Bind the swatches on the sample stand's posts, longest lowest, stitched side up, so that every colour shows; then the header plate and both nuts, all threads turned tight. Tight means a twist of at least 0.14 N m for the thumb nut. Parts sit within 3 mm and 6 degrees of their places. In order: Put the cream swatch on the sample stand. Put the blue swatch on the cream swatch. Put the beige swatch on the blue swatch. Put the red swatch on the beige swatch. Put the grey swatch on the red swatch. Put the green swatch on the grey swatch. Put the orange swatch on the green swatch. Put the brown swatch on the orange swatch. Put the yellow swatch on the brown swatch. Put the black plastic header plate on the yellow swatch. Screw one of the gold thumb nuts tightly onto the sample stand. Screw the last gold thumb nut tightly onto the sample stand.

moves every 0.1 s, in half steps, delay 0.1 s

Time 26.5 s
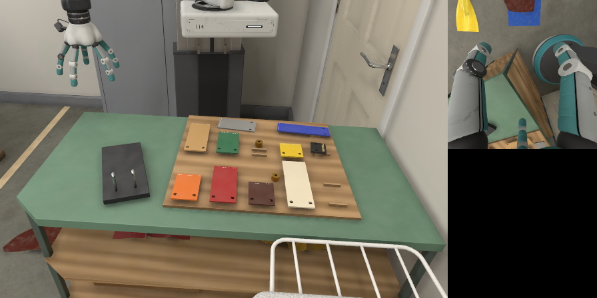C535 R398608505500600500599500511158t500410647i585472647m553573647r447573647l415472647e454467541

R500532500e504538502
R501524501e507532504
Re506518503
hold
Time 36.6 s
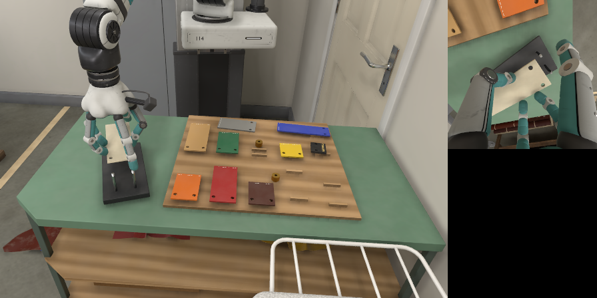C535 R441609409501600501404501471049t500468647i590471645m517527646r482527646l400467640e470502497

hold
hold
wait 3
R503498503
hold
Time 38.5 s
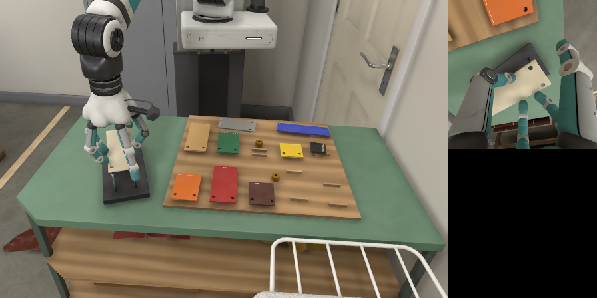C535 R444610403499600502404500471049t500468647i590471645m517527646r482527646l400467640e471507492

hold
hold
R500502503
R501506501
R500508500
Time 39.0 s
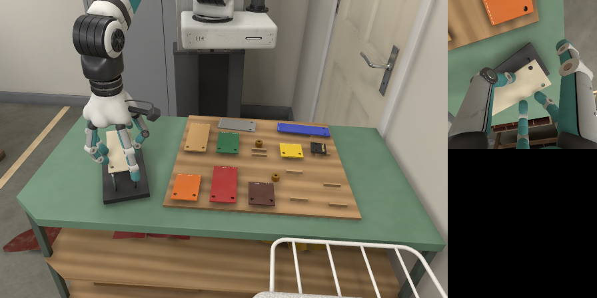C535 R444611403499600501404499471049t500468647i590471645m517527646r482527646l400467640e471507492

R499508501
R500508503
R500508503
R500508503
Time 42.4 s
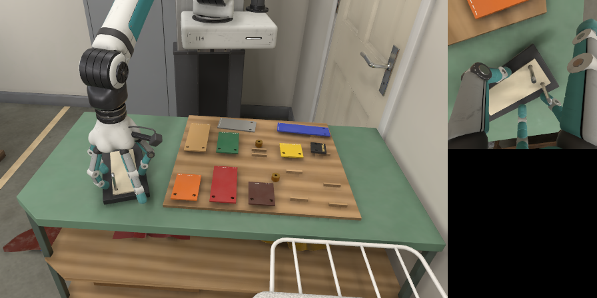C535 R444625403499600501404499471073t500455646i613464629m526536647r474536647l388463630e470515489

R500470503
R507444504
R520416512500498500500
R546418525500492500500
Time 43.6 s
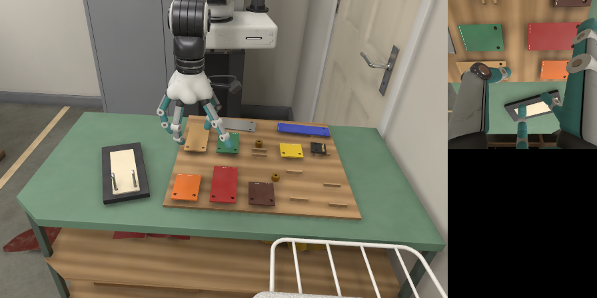C535 R486606423498600501416499446074t500455646i613463629m527536647r473536647l388463630e490486507

R608498558500470497500
R608498558501468499500
R609498556501468499500
R609498556500468497500
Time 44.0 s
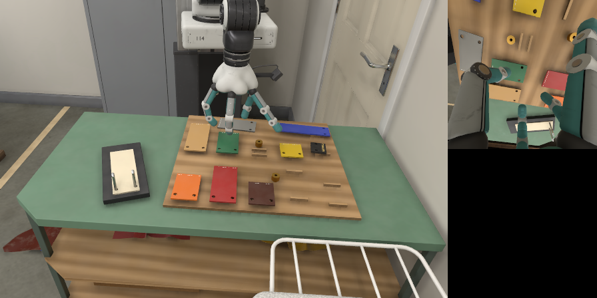C535 R511606435499600501431499428074t500455646i613463629m527536647r473536647l388463630e500480514

R606498556500468497500
R606498556500468497500
R608498555500466497500
R606504556501466499500
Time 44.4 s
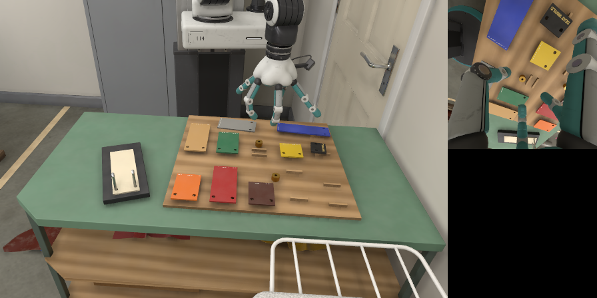C535 R536606447499600500451500413074t500455646i613463629m527536647r473536647l388463630e509478521

R605512555501468499500
R594522549500472497500
R574528540500478497500
R552528528501484499500
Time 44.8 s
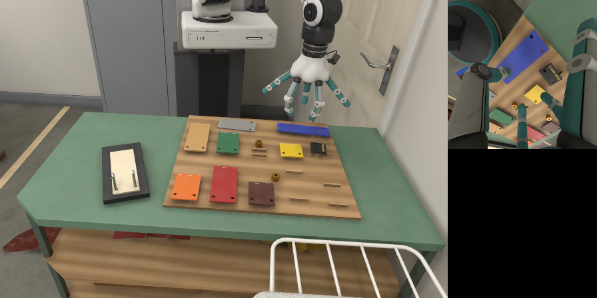C535 R559609459499600500474500404074t500455646i613463629m527536647r473536647l388463630e519479524

R531520518500490497500
R514512512
R503504506
R499500501500500500500
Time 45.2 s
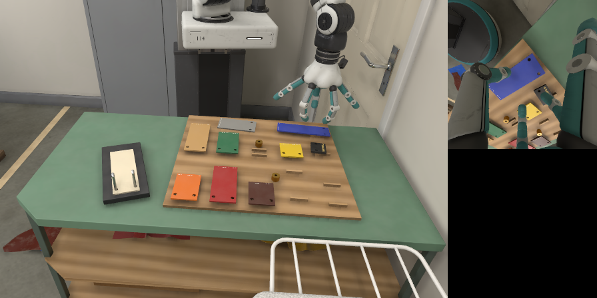C535 R568614463500600500482500402074t500455646i613463629m527536647r473536647l388463630e524481523

hold
hold
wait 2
R496496501
hold
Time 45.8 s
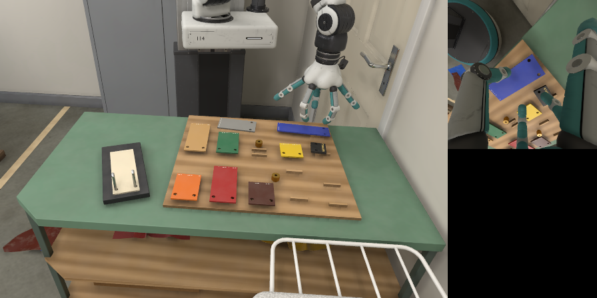C535 R568615463500600500482500402074t500455646i613463629m527536647r473536647l388463630e524482523

R496498501
hold
hold
R490508504494500500500
R481518507489500500500
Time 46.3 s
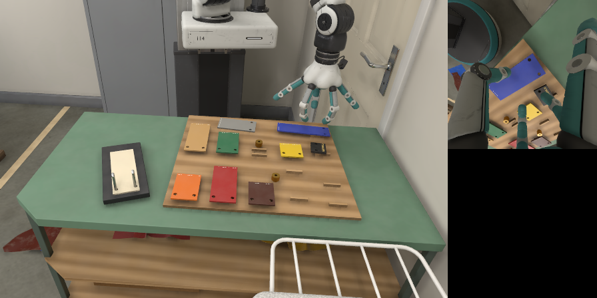C535 R567615463500600500482500402074t500455646i613463629m527536647r473536647l388463630e524482523

R477524508486498500500
R477528508486498500500
R483534505490500501500
R487536504
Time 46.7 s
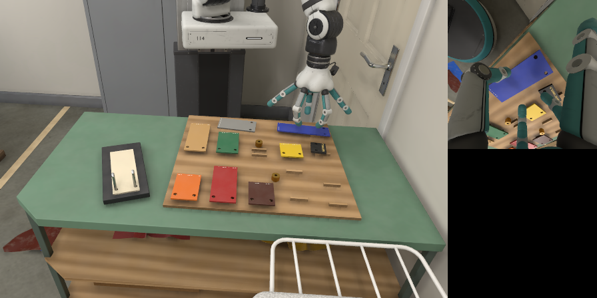C535 R563620464500600491483491402074t500455646i613463629m527536647r473536647l388463630e523481524

R494528503
R497520503
R497508503499500499500
hold
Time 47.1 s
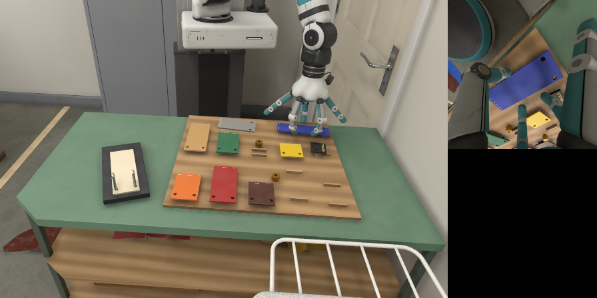C535 R562627464499599489483489402074t500455646i613463629m527536647r473536647l388463630e525484521

hold
R499498501
Rt500501501m498498500r501498500
Rt500505501m496496500r504496500
Rt500508500m495493500r505493500
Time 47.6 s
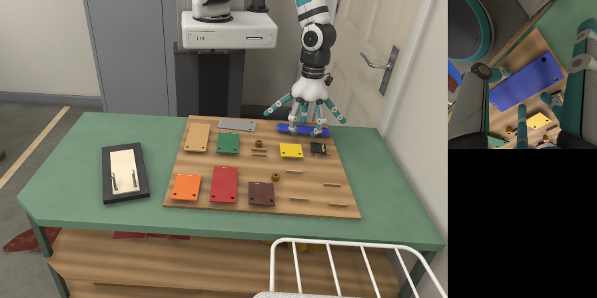C535 R562627464500599489482489402072t500456647i613463629m526535647r474535647l388463630e525484521

Rt500510500m494491500r506491500
Rt500510500m493491500r507491500
Rt500505500
Rt500502498m499499498r501498498l501500501
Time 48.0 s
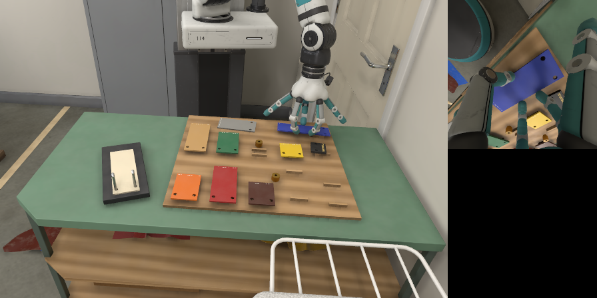C535 R562627464500599489482489402051t500466647i613463629m519527647r480527647l388463630e525484521

Rt500504497i497501503m500499498r501498497l505502504
R499498501i495501504m500499498r501498498l506502505
R499482501t500505498i494502505m499498499r502497499l506502505
R494460500t500505498i494502505m498497499r502496499l506502505
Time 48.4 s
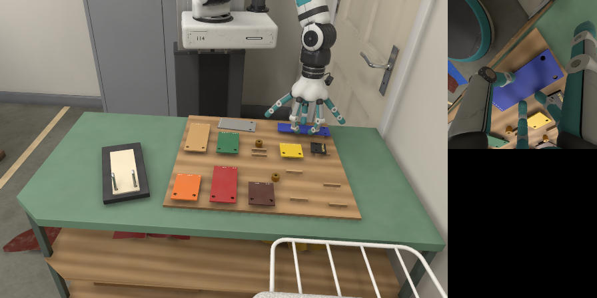C535 R562627464499599489482489402050t500467646i609464633m518527646r481527646l392465633e525484521

R483430494500504500500t500506497i494502505m498496498r502495498l506502505
R465410486500508500500t500506498i494502505r502495498l506502504
R440416474500516497500i494502504l506502504
R417436463502524496500l506502504
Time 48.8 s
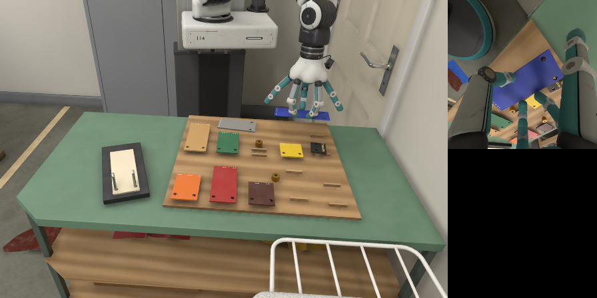C535 R557611462500599488478489403049t500466646i602467638m518527645r482527646l400467639e519477527

R401464454503528497500l507502504
R392486451501530499500i496501503
R391496449501532499500i495502503
R391498449503532497500i496501502l504501502
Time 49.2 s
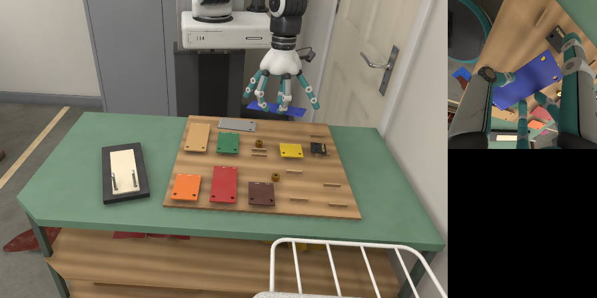C535 R534605451500600490457491410049t500466646i598468641m518527645r482527646l407469643e508473529

R389498451503532497500i500500499
R389498451504534499500i499500500l503501501
R391498449503534500500i497501502l502501501
R392498451503532500500i495502503
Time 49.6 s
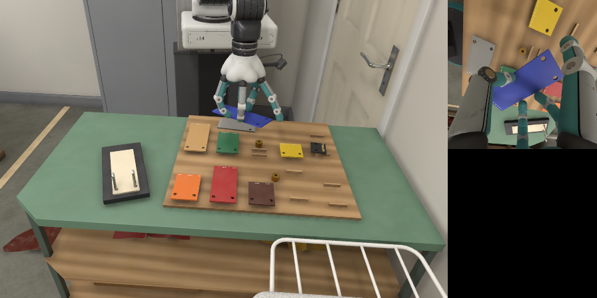C535 R510605440500600494435495424049t500466646i594469643m518527645r482527646l410471645e500475522

R391498452503530500500
R389500451503530500500i499501500
R391500449503530500500
R392498451503528500500i499500500
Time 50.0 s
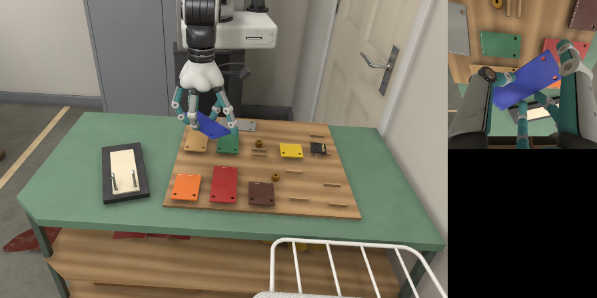C535 R486605429500600496419498441049t500466646i590471645m518527645r482527646l411471645e491480514

R392498451503526500500
R392500451503526500500
R394504452503524500500
R398510454500520500500
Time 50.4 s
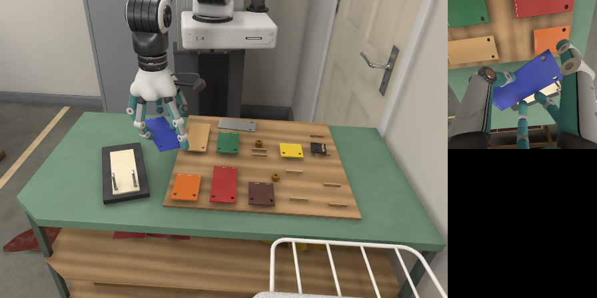C535 R462605418501600499409500459049t500466646i590471645m517527645r482527646l411471645e481488505

R413516461500516500500
R434518472501514501500
R457514481
R475510491499504501500
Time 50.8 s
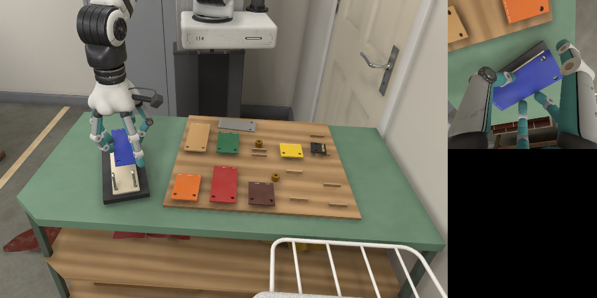C535 R444609410501600501405501470049t500466646i590471645m517527645r482527646l411471645e471500498

R490504498
hold
hold
hold
hold
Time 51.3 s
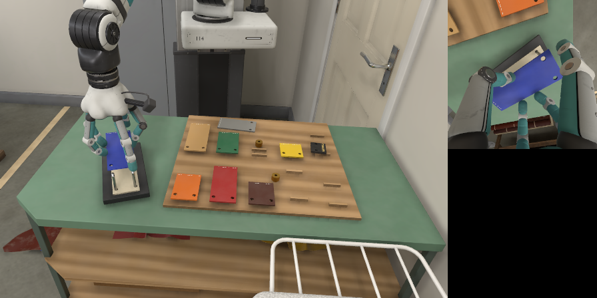C535 R442610409501600500404501471049t500466646i590471645m518527645r482527646l411471645e470502496

R501498501
R503498500
hold
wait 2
R500506503503502500500
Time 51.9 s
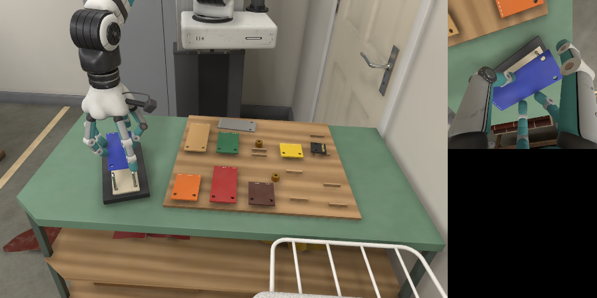C535 R442610409501600500404501471049t500466646i590471645m517527645r482527646l411471645e470502496

R499512501
R500514500503500500500
R500508500
R500508503
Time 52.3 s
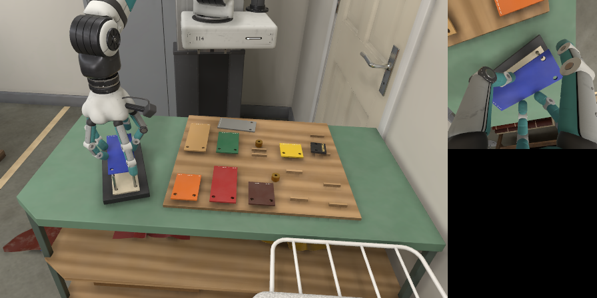C535 R442612409501600502404501472049t500466646i590471645m518527645r482527646l411471645e469504495

R501508504
R500510503
R501512501
R501518501
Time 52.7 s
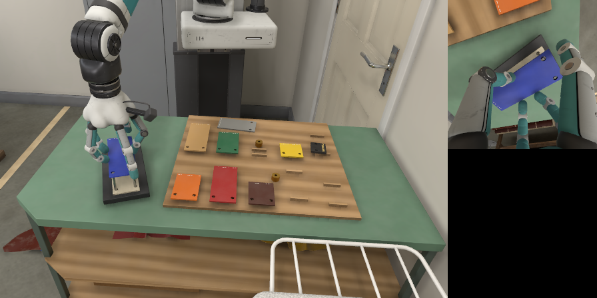C535 R442615409501600502404501472049t500466646i590471645m518527645r482527646l411471645e469505494

R500522503
R499524501
R500524503
R501526501
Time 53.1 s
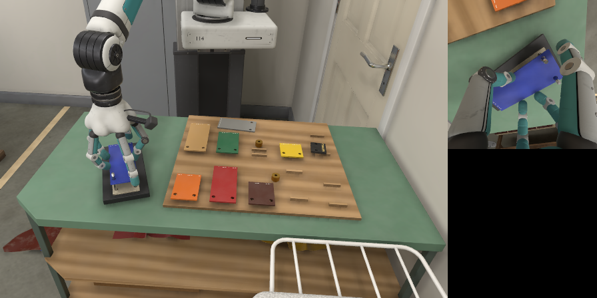C535 R442620409501600502404501472049t500466646i590471645m517527645r482527646l411471645e469508493

R501524501
R500514503
R500502503
hold
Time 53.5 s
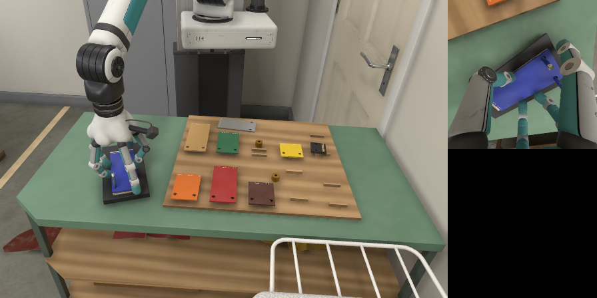C535 R442625409501600502404501472049t500466646i590471645m518527645r482527646l411471645e468510491

hold
Rm499496499
Rt500502499i506498497m501499500r499499500l494498497
Rt500495500i513496492m506505501r495505501l487496492
Rt500489501i521493486m509509501r492509501l478493485
Rt500489501m507509501r493509501
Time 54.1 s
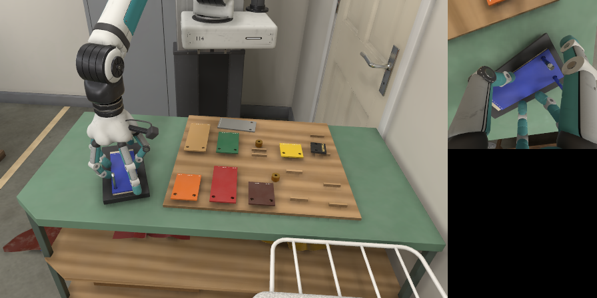C535 R442625409500600502404501472055t500464646i598468640m521529646r479529646l402468641e468510491

Ri510497492l489496491
Ri504499496m502503500l496499496
hold
R500494503i503499497
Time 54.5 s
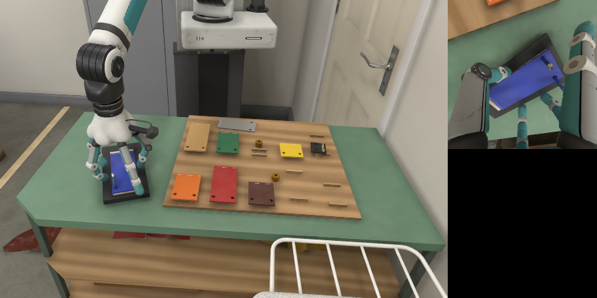C535 R442625409501600502404501472073t500455647i610464632m526536646r474536647l388464630e468510491

R500478503
R503458503
R512432513
R528414529i503499497
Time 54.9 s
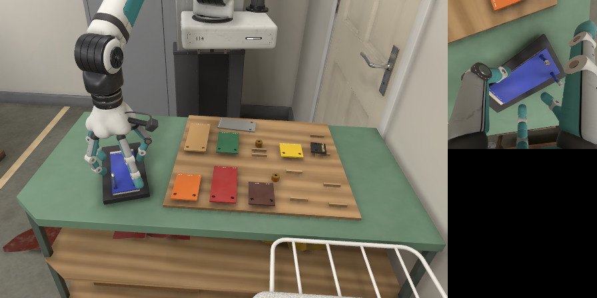C535 R442619410501600502404501472074t500455647i611464631m526537646r474536647l387463629e469508493

R554432554500502500500
R577462575500506500500
R588484587500514500500
R590494588500522500500
